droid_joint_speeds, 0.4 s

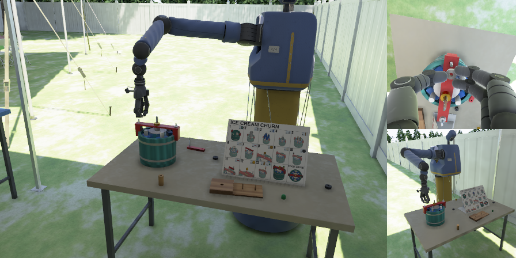R joints 109 68 -125 81 -74 9 -81, 723 -729 255, -1 0 -100, -100 -7 1, 10, tips 0 -19 159, 15 15 160, -15 12 160. Torso joints 783. Base. Camera 2317 -8 822, -91 -24 -35, -26 97 1

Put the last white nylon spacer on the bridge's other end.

[-0.02, -0.01, 0.00, -0.06, 0.02, 0.02, -0.05, 0.96, 0.000, 0.000, 0.000, 0.000, 0.000, 0.000, 0.000, 0.000, 0.000, 0.000, 0.000, 0.000, 0.000]
